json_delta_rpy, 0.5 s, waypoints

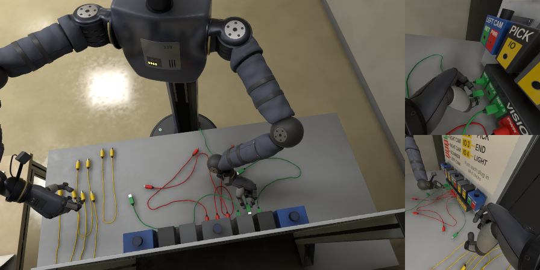R 571 -204 295, -38 28 -88, 60 80 0, 14, tips 17 26 106, 18 68 107, 6 43 74, -10 40 66, -22 40 59. L 494 366 57, 71 22 -67, 30 -95 1, 5, tips 16 -32 124, 16 -58 125, 7 -45 63, -10 -43 56, -22 -41 51. Base. Camera 681 199 1108, -41 -4 -91, -12 99 1

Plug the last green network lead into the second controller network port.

{"right": {"position": {"x": -0.1, "y": 0.0, "z": 0.1}, "thumb": {"thumb_x": 0.0, "thumb_y": -0.2, "thumb_z": -0.2}, "index": {"index_x": -0.6, "index_y": 0.6, "index_z": -0.4}, "middle": {"middle_x": 0.0, "middle_y": 0.0, "middle_z": 0.1}, "ring": {"ring_x": 0.0, "ring_y": 0.3, "ring_z": 0.0}, "little": {"little_x": 0.2, "little_y": 0.0, "little_z": -0.3}}, "left": {"position": {"x": 0.5, "y": 0.2, "z": -0.2}, "rotation": {"roll": -0.2, "pitch": 0.7, "yaw": -0.7}, "grip": 0.00, "thumb": {"thumb_x": 0.7, "thumb_y": -7.4, "thumb_z": -2.0}, "index": {"index_x": 1.2, "index_y": 7.7, "index_z": -2.5}, "middle": {"middle_x": 0.0, "middle_y": 0.0, "middle_z": 0.5}, "ring": {"ring_x": -0.4, "ring_y": -0.6, "ring_z": 0.1}, "little": {"little_x": 0.5, "little_y": 0.4, "little_z": 0.5}}}
